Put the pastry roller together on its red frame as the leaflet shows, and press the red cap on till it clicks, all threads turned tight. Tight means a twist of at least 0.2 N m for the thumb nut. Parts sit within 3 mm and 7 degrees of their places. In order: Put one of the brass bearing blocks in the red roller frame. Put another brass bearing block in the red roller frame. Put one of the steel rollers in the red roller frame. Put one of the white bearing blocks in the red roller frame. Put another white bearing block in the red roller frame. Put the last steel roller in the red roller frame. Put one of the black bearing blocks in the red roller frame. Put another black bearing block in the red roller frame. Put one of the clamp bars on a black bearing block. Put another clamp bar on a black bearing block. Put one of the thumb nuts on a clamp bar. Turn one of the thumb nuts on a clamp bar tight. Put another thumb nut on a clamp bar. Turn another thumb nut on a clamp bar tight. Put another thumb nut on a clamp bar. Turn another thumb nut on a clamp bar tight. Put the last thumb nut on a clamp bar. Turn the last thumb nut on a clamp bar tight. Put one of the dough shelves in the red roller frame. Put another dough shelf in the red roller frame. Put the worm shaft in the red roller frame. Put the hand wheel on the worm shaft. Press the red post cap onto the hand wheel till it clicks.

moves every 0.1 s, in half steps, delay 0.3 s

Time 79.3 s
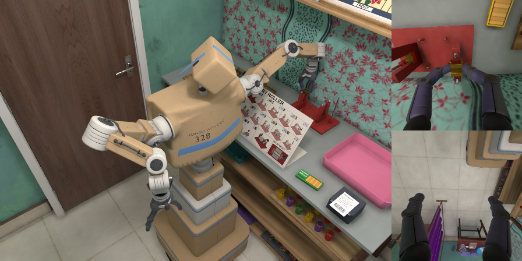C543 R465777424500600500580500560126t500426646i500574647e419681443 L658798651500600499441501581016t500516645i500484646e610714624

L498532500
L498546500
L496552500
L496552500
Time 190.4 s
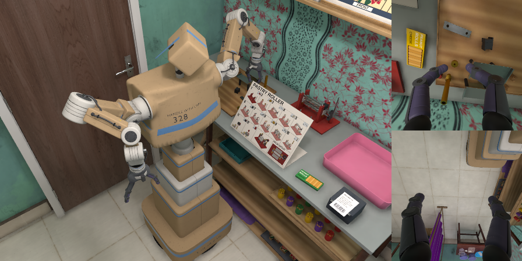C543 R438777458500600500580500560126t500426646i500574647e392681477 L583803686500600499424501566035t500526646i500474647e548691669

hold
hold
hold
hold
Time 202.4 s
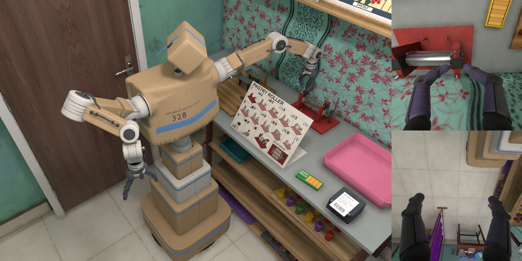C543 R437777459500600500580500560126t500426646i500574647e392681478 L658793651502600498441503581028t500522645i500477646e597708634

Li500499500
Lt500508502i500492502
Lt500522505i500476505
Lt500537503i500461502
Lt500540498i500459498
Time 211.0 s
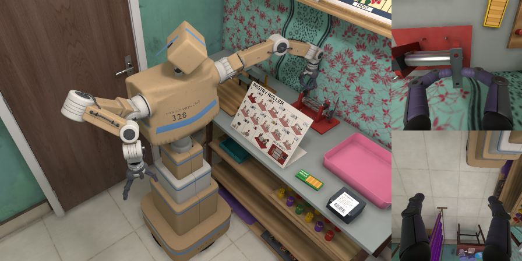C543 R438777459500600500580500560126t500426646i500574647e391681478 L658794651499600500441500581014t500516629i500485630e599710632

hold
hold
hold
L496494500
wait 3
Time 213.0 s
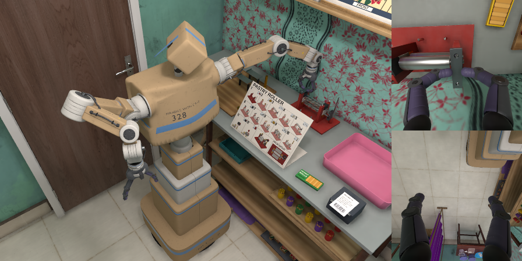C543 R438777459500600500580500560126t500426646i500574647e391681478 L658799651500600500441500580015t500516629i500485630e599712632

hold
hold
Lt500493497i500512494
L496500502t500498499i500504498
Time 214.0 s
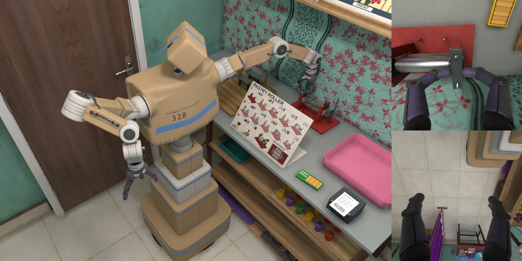C543 R438777459500600500580500560126t500426646i500574647e392681478 L658801651500600500441500581021t500520630i500482629e600714632

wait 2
L496494500
L496478500
L494462502500502500500
L484458505500510500500
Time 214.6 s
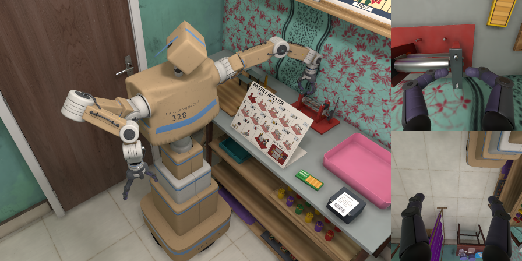C543 R438777459500600500580500560126t500426646i500574647e391681478 L658801651500600500441500580030t500524630i500477631e599714632

L467462511500520500500
L446474518500534500500
L430488524500544500500e466440517
L424504526500546502500
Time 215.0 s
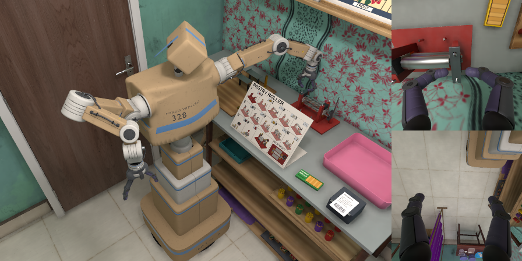C543 R438777459500600500580500560126t500426646i500574647e391681478 L657796651500600500443500582030t500524630i500477631e598709633

L426514524500544502500
L446516520500532500500
L465512513500522500500
L479506506500512502500
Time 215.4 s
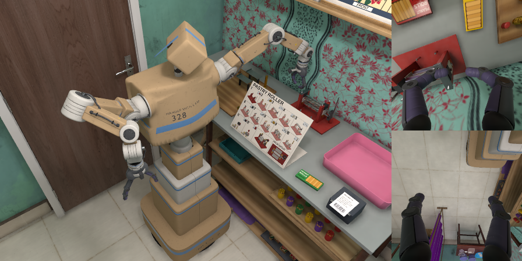C543 R437777459500600500580500560126t500426646i500574647e392681478 L644793656500600500470500595030t500524630i500477631e591696637

hold
hold
hold
B497499500
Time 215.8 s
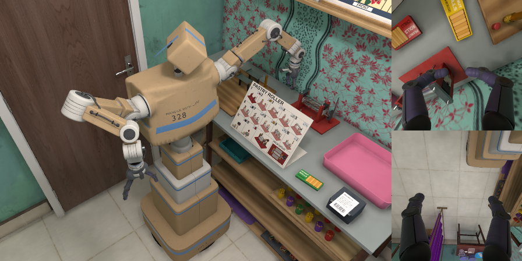C543 R438777459500600500580500560126t500426646i500574647e392681478 L636797659500600500488500599030t500524630i500477631e588694639

B488496500
B475492500
B463487500
B454484500
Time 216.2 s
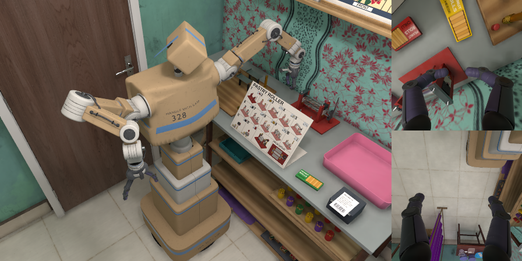C543 R437777459500600500580500560126t500426646i500574647e390681479 L635797659499600500488500599030t500524630i500477631e586694640

B447481500
B442479500
B443480500
B443480500
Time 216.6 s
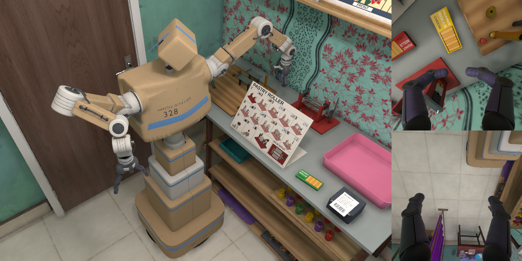C543 R422777469500600500580500560126t500426646i500574647e372681490 L620797670500600500487500599030t500524630i500477631e569693651

B449482500
B457485500
B468489500
B480493500
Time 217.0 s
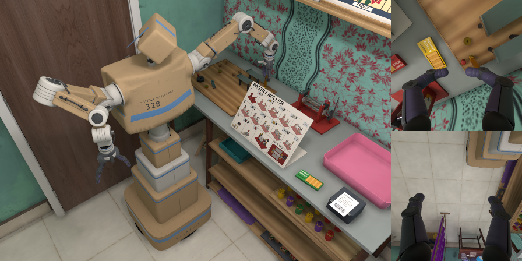C543 R402777482500600500580500560126t500426646i500574647e357681501 L600797682500600500487500599030t500524630i500477631e553694662

hold
hold
hold
hold
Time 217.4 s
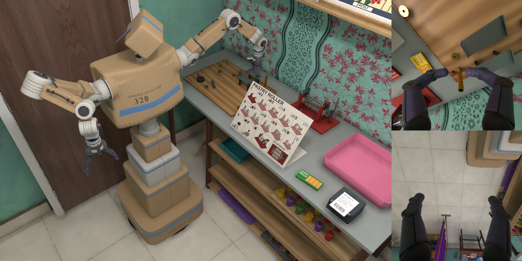C543 R389777491500600500580500560126t500426646i500574647e344681509 L587796691500600499487501599030t500524630i500477631e541694670

hold
L475500508500512500500
L457506514500526500500
L430512526500544500500
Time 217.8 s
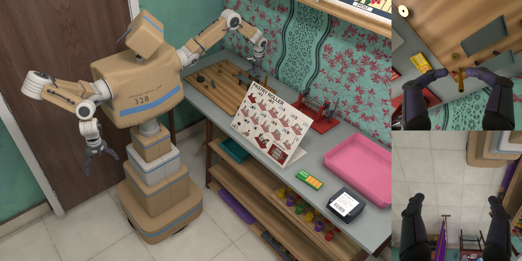C543 R390777490500600500580500560126t500426646i500574647e344681509 L588797691499600500487500599030t500524630i500477631e540694670

L407518536500560500500
L392522539498568500500
L388522541498572500500
L384524543500574500500
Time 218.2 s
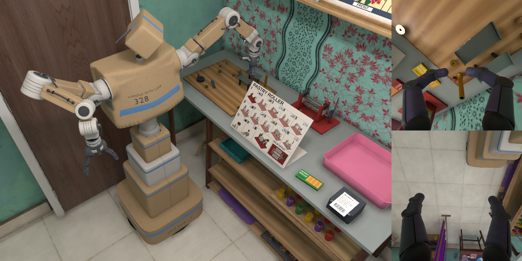C543 R390777490500600500580500560126t500426646i500574647e344681509 L579799694499600500506500600030t500524630i500477631e538691671

L390522541500572500500
L392522547500574500500e503520518
L393524551500572500500e506532525
L400524550500570500500
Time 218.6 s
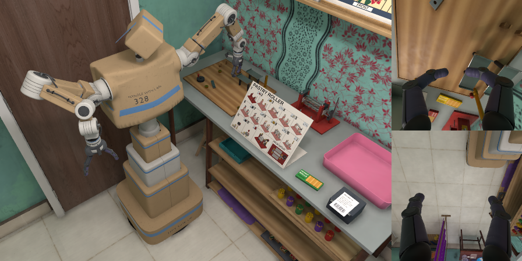C543 R390777491500600500580500560126t500426646i500574647e344681509 L556804703500600499556501583030t500524630i500477631e535689674

L413522539500562500500
L430520522502550500500
L449520508502536500500
L470520498500520500500
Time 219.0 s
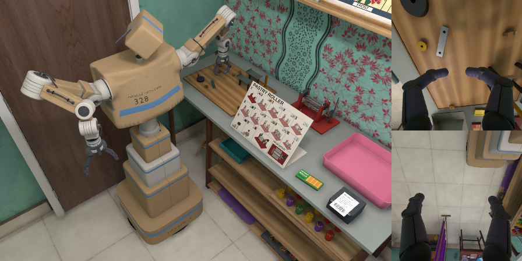C543 R390777491500600500580500560126t500426646i500574647e344681509 L532811714500600499592500538030t500524630i500477631e535697681

L484522497500510500500
L494518500
L498512500
L498508500
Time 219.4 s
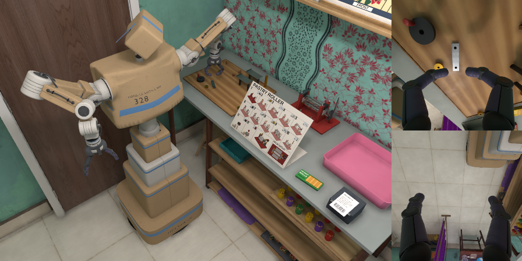C543 R390777490500600500580500560126t500426646i500574647e344681509 L523815715500600500599500517030t500524630i500477631e536701684

L498506500
hold
hold
hold
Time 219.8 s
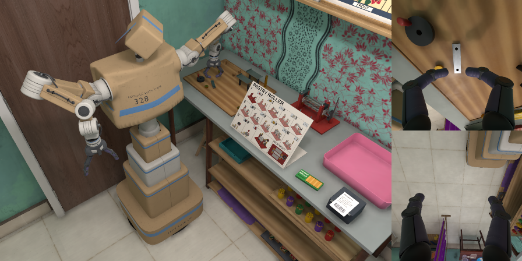C543 R390777490500600500580500560126t500426646i500574647e344681509 L523819715500600500599500515030t500524630i500477631e536704685

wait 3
L498500502
hold
L498498500
hold
L498500500
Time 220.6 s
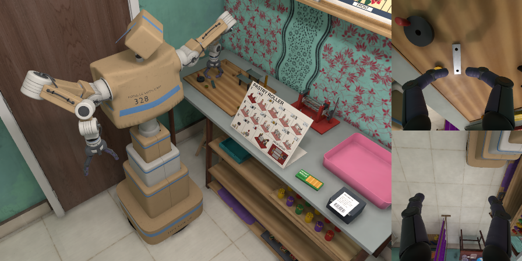C543 R390777490500600500580500560126t500426646i500574647e344681509 L523819715500600500599500515030t500524630i500477631e536704685

L498516500
L498536500500498500500
L498546500
L500544500
L498534500
L498524500
